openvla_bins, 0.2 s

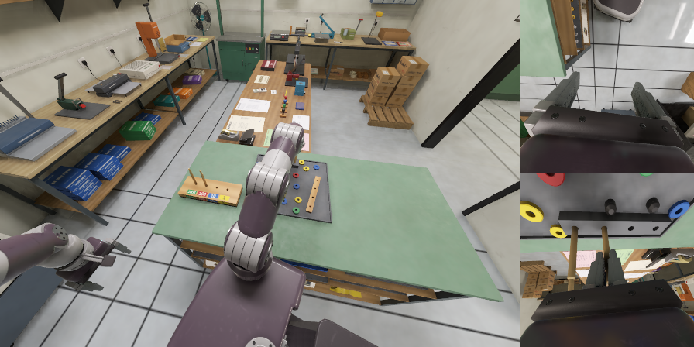R 153 -118 997, -4 11 99, -100 6 -5, 11. L -453 287 529, 0 64 77, -32 73 -60, 94. Base. Head -65 50. Camera 802, 0 -64 -77

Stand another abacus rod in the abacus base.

124 114 108 128 128 128 1 128 128 128 128 128 128 255 128 128 128 128 128
